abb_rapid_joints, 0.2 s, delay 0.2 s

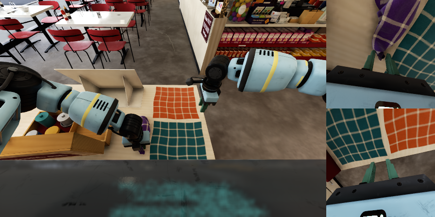R joints 104 38 -104 98 91 -77 -29, 471 -188 178, -1 1 -100, 100 -3 -1, 30. L joints 100 24 -127 116 -110 57 -75, 326 113 40, 1 0 -100, 12 -99 0, 30. Torso joints 503. Base. Head 0 52. Camera 108 0 622, 62 0 -78, 0 -100 0
T_ROB_R: MoveAbsJ [104.1,38.2,-104.4,98.4,91.4,-76.9,-28.6], vmax, fine, tool0;
T_ROB_R: g_MoveTo 30.4;
T_ROB_L: MoveAbsJ [100.4,24.2,-127.4,116.1,-110.2,57.2,-75.0], vmax, fine, tool0;
T_ROB_L: g_MoveTo 30.1;
Set_torso [503.4];
Set_base [0.0,0.0,0.0];
Set_head [-0.1,51.5];

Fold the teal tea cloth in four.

T_ROB_R: MoveAbsJ [101.1,38.2,-105.2,96.6,89.1,-74.6,-30.3], vmax, fine, tool0;
T_ROB_L: MoveAbsJ [103.1,24.8,-124.9,117.9,-106.5,59.6,-72.1], vmax, fine, tool0;
Set_base [-0.1,0.0,0.0];
Set_head [-0.3,51.5];
